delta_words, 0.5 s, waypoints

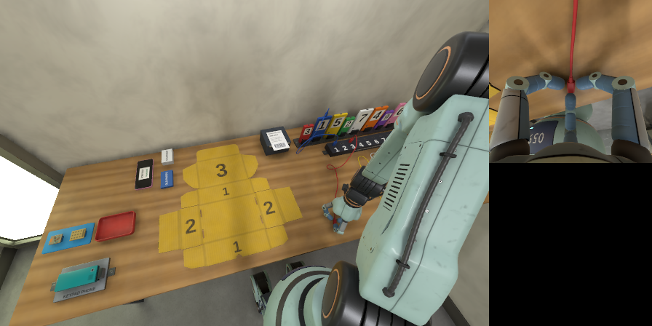R 350 726 231, -5 98 -17, 69 -8 -72, 21, tips 0 -19 132, 16 9 132, -16 9 131. Base. Camera 1509, 0 82 58, 100 0 0

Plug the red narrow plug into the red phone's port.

R left 1 down 5 near 3 tipaway 0 close 9t500505499i493496498m504498500 B500500500
